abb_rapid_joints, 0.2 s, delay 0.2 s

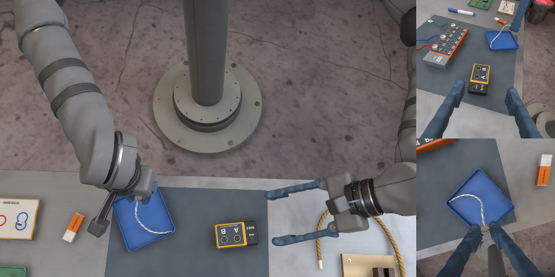R joints 88 -1 -93 41 -121 105 -172, 674 -10 81, -1 0 -100, 1 -100 0, 15. L joints 61 47 -54 65 -93 85 -93, 671 277 102, 23 -73 -64, -96 -29 -1, 74. Camera 810 166 843, -35 -7 -93, -19 98 0
T_ROB_R: MoveAbsJ [88.2,-0.5,-93.4,41.0,-121.4,104.8,-171.8], vmax, fine, tool0;
T_ROB_R: g_MoveTo 14.5;
T_ROB_L: MoveAbsJ [61.0,47.4,-53.9,65.3,-92.5,85.1,-93.2], vmax, fine, tool0;
T_ROB_L: g_MoveTo 73.6;

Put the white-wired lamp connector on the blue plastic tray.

T_ROB_R: MoveAbsJ [86.6,-6.4,-106.4,30.2,-106.2,94.6,-172.8], vmax, fine, tool0;
T_ROB_R: g_MoveTo 0.4;
T_ROB_L: MoveAbsJ [62.2,51.8,-53.3,70.6,-91.9,87.9,-91.1], vmax, fine, tool0;
